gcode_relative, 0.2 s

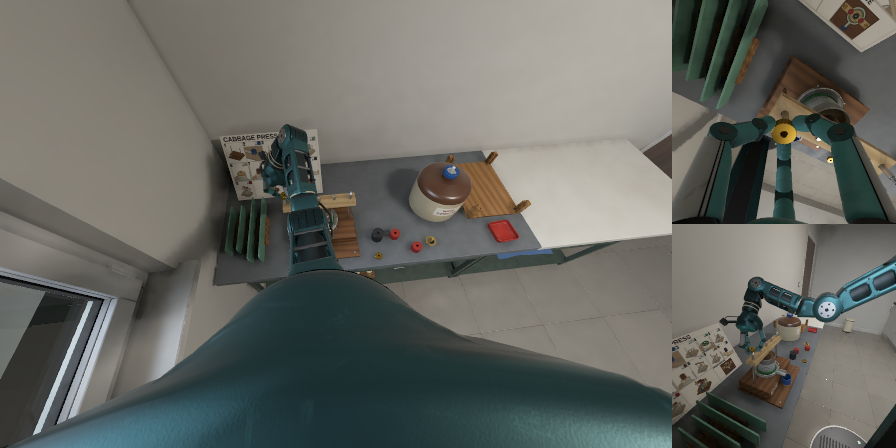R 606 122 265, -1 -1 -100, 2 -100 1, 24, tips 0 -20 152, 18 10 153, -18 10 152. Base. Camera 96 -8 913, 49 -6 -87, -11 -99 0

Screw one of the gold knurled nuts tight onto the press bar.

G91 G1 X-0.2 Y0.0 Z5.9 A0.0 B0.0 C0.0 S9.6
